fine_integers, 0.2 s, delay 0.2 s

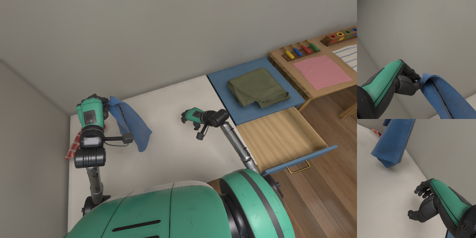R 453 -191 951, 15 10 -98, 81 56 18, 52, tips 15 13 124, 21 80 125, 4 80 125, -13 80 122, -28 83 110. L 482 109 1252, 76 -7 -65, -65 6 -76, 1, tips 19 -37 125, 22 -54 127, 1 -52 126, -13 -47 122, -28 -49 109. Base. Camera 50 -70 1714, 51 -9 -86, -31 -95 -9
45251,-19122,95113,14160,27001,2384,5215,1504,1320,12442,2112,8029,12548,442,8041,12504,-1285,8034,12183,-2762,8277,10965,48239,10886,125213,-16375,17938,-8249,65,1891,-3735,12470,2159,-5438,12680,114,-5162,12642,-1279,-4731,12175,-2759,-4875,10910,0,0,0

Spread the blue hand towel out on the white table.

45245,-19122,95117,14159,26999,2385,5206,1488,1293,12412,2107,8014,12547,443,8072,12487,-1283,8070,12215,-2756,8293,10962,48231,10883,125234,-16362,17936,-8256,0,2087,-7905,10107,1804,-2503,11315,514,-3814,11887,-1278,-4800,12171,-2707,-4901,10900,13,16,2
